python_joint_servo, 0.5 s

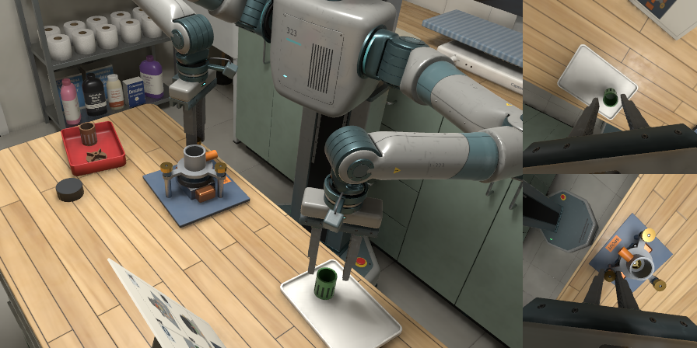R joints 121 22 -111 115 -67 72 158, 496 -53 99, 0 0 -100, 96 27 0, 25. L joints 101 58 -93 98 97 -96 68, 602 393 76, -1 0 -100, 46 -89 0, 52. Torso joints 618. Camera 1188 658 777, -63 -47 -62, -63 78 5
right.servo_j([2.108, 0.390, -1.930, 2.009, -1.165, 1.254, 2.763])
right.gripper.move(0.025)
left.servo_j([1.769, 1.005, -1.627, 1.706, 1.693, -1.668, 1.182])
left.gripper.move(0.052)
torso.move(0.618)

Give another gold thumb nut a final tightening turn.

right.servo_j([2.109, 0.391, -1.931, 2.009, -1.163, 1.254, 2.772])
right.gripper.move(0.040)
left.servo_j([1.756, 1.014, -1.627, 1.724, 1.685, -1.648, 1.190])
